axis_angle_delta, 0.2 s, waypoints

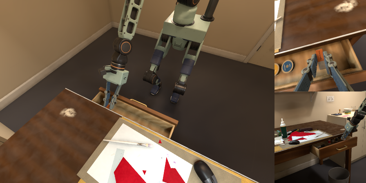R 714 -131 83, 57 0 -82, 0 -100 0, 21. Camera 974 160 638, -55 -29 -78, -47 89 0

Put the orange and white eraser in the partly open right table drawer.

position: 1.3 -0.1 -2.9; rotation: -0.36 -0.91 -0.19 0.3; gripper: 0.0
